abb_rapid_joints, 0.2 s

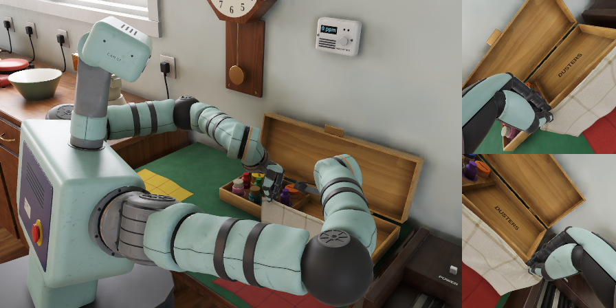R joints 84 91 -67 119 91 -63 60, 538 -278 159, 0 0 -100, 97 24 0, 0, tips 10 35 104, 18 38 104, 4 43 106. L joints 102 18 -68 97 106 -140 160, 489 -84 159, 0 0 -100, -97 -25 0, 0, tips 14 -29 103, 18 -41 105, 4 -35 103. Torso joints 155. Base. Camera -114 -783 733, 51 74 -45, 83 -56 0
T_ROB_R: MoveAbsJ [83.5,91.2,-66.6,119.1,91.1,-63.4,60.2], vmax, fine, tool0;
T_ROB_R: g_MoveTo 0.0;
T_ROB_R: Set_thumb [10.4,35.1,104.2];
T_ROB_R: Set_index [18.0,38.1,104.1];
T_ROB_R: Set_middle [4.1,42.5,105.9];
T_ROB_L: MoveAbsJ [102.1,18.3,-67.5,97.3,106.5,-139.9,159.8], vmax, fine, tool0;
T_ROB_L: g_MoveTo 0.0;
T_ROB_L: Set_thumb [14.5,-29.2,103.5];
T_ROB_L: Set_index [18.4,-40.6,105.0];
T_ROB_L: Set_middle [3.7,-34.7,103.5];
Set_torso [155.0];
Set_base [0.0,0.0,0.0];

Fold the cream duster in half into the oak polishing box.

T_ROB_R: MoveAbsJ [83.5,91.2,-66.6,119.1,91.0,-63.4,60.2], vmax, fine, tool0;
T_ROB_R: g_MoveTo 0.6;
T_ROB_R: Set_thumb [17.2,67.3,85.6];
T_ROB_R: Set_index [14.2,18.3,91.9];
T_ROB_R: Set_middle [4.5,30.4,99.3];
T_ROB_L: MoveAbsJ [102.0,18.3,-67.5,97.4,106.5,-139.9,159.7], vmax, fine, tool0;
T_ROB_L: Set_thumb [16.6,-58.7,88.7];
T_ROB_L: Set_index [14.6,-17.9,91.1];
T_ROB_L: Set_middle [4.3,-27.6,98.8];
